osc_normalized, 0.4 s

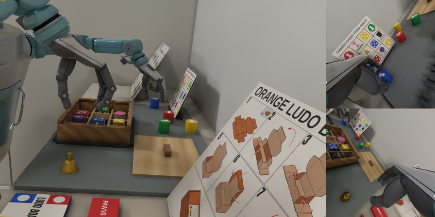R 458 -320 184, 0 0 -100, 94 35 1, 47, tips 15 16 124, 21 78 125, 4 78 125. L 631 320 58, 1 1 -100, -93 37 -1, 23, tips 15 -29 124, 21 -99 125, 5 -35 69. Base. Camera 557 -915 347, 10 96 -26, 99 -8 10

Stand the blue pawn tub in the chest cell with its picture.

[0.000, 0.000, 0.000, 0.000, 0.000, 0.000, 0.02, 0.000, 0.000, 0.000, 0.000, 0.000, 0.000, 0.000, 0.000, 0.000, -0.019, 0.008, -0.022, 0.000, 0.000, 0.000, 0.49, 0.000, 0.000, 0.000, 0.000, 0.000, 0.000, 0.000, -0.023, -0.019, 0.000, 0.000, 0.000]
